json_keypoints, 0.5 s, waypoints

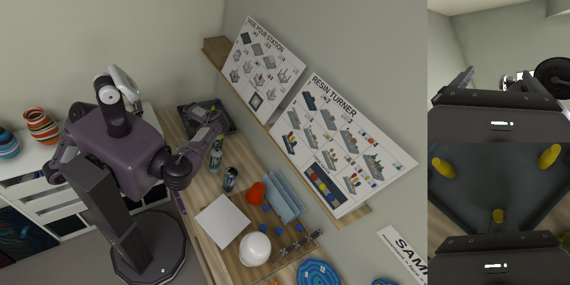R 602 36 34, 42 6 -90, 14 -99 0, 29. L 231 186 429, 0 0 100, -95 32 0, 110. Base. Camera -259 -504 1174, 57 27 -78, 53 -84 9
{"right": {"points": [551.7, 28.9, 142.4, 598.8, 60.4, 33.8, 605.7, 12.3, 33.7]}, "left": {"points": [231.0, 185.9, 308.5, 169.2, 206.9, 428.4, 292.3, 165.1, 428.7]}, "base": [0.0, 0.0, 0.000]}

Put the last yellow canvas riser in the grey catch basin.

{"right": {"points": [553.2, 28.7, 130.2, 601.1, 45.6, 21.0, 603.9, 25.8, 21.0]}, "left": {"points": [231.0, 186.0, 308.5, 169.2, 207.0, 428.4, 292.2, 165.2, 428.7]}}
